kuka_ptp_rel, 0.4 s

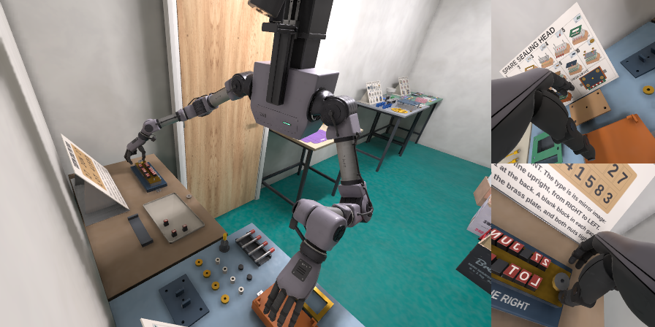R joints -5 58 61 78 -36 -23, 378 -724 61, 0 0 -100, 98 -20 0, 50, tips 15 14 125, 23 80 125, 5 79 125, -11 40 66, -27 38 59. L joints 3 30 117 25 -80 13, 487 386 198, 0 0 -100, -100 0 0, 96, tips 15 12 123, 26 -105 124, 5 -106 125, -16 -106 122, -40 -102 103. Torso joints 594. Base. Camera 838 516 795, -65 -56 -51, -69 72 8

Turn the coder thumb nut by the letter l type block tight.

R: PTP_REL {A1 -2.40, A2 -0.44, A3 4.88, A4 -5.11, A5 1.05, A6 6.91}
R: SET_thumb({thumb_x 0.0, thumb_y 1.3, thumb_z -0.5})
L: PTP_REL {A1 0.14, A2 -0.01, A3 -0.10, A4 0.01, A5 -0.02, A6 -0.06}
